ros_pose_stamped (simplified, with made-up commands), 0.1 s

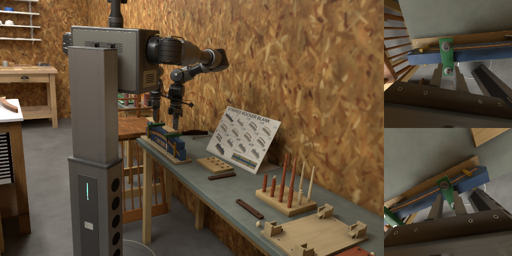R 390 -150 169, 0 0 -100, -77 -63 0, 25. L 511 49 168, -1 0 -100, -82 -57 0, 25. Base. Camera -1223 -903 667, 89 36 -27, 39 -92 5
right_pose: {position: {x: 0.3905, y: -0.1495, z: 0.1685}, orientation: {x: -0.904, y: 0.427, z: 0.001, w: 0.001}}
right_gripper: {position: 0.0249}
left_pose: {position: {x: 0.5105, y: 0.0485, z: 0.1683}, orientation: {x: 0.885, y: -0.465, z: -0.003, w: 0.001}}
left_gripper: {position: 0.0249}
base: {forward: 0.0000, left: 0.0000, turn_left: 0.000}

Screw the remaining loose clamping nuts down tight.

right_pose: {position: {x: 0.3857, y: -0.1456, z: 0.1683}, orientation: {x: -0.981, y: 0.193, z: 0.001, w: 0.001}}
left_pose: {position: {x: 0.5161, y: 0.0442, z: 0.1681}, orientation: {x: 0.971, y: -0.239, z: -0.002, w: -0.001}}
